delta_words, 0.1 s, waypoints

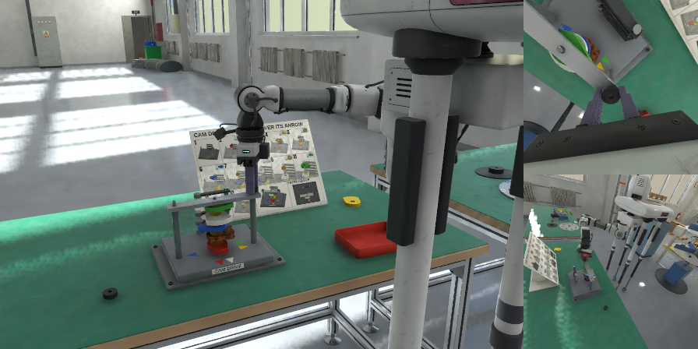R -33 377 1080, 0 100 -1, 18 0 98, 30. Base. Camera 1383, -1 30 95, 100 2 0

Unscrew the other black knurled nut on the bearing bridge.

R away 1 ccw 31 tipleft 1 close 15 B500500500
